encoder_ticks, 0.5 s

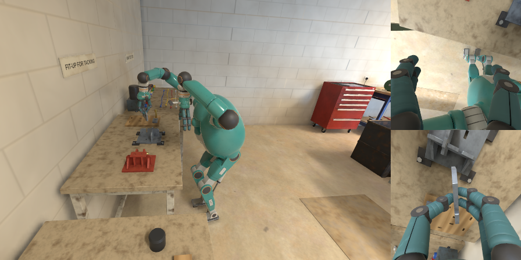R joints 149 51 -101 83 125 -88 45, 520 -67 166, 2 0 -100, 97 24 2, 1, tips 0 -10 145, 12 9 146, -12 8 147. L joints 131 100 -60 119 -51 115 -31, 335 307 225, 0 0 -100, 0 -100 0, 126, tips 0 75 145, 12 -74 147, -12 -74 147. Torso joints 392. Base. Camera 577 1198 619, -30 -85 -43, -95 31 5
3740,2624,903,2996,3467,1046,2555,1,0,-10,145,12,9,146,-12,8,147,3540,3187,1365,3399,1467,3358,1698,126,0,75,145,12,-74,147,-12,-74,147,392,0,0,2048

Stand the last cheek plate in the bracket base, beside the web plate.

3763,2451,879,2853,3516,1064,2803,0,0,20,126,12,-16,133,-12,-18,132,3543,3187,1366,3398,1469,3360,1700,126,0,75,145,12,-74,147,-12,-74,147,391,0,0,2048
